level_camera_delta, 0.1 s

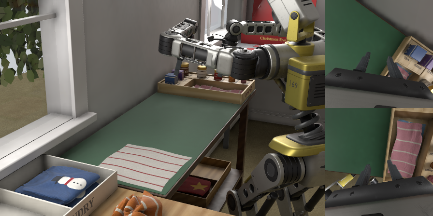R 262 533 1938, -24 97 2, 9 1 100, 48. L 70 532 1958, -24 97 2, 10 0 100, 48. Base. Camera 678, 0 34 94, 100 -1 0

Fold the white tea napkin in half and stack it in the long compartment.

R500500500 L500500500500499500500 B500500552
